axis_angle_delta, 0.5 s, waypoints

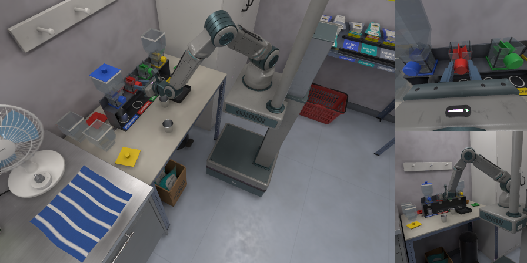R 596 341 178, 96 -4 -26, -4 -100 0, 33. Base. Camera -50 995 940, 26 -54 -80, -90 -43 0

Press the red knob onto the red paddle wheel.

position: 0.5 -0.1 0.0; rotation: 0.52 -0.60 0.60 0.3; gripper: 4.4
base: 0.0 0.0 0.1
